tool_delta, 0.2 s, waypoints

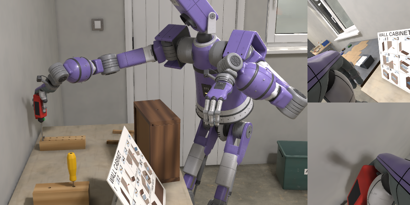R -531 587 1825, -24 96 -12, -58 -4 81, 33, tips -4 22 121, 21 65 124, 5 73 126, -15 68 122. L 185 468 1302, -11 97 -23, 40 26 88, 35, tips 15 -22 124, 21 -71 125, 4 -72 125, -13 -72 122. Base. Camera 791, 0 29 96, 100 1 0

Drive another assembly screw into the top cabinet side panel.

R499500504500500500486t514547480i499475489m499481493r503490497 L501500500502500500501t500500500i500499500m500499500r500501500 B500500500
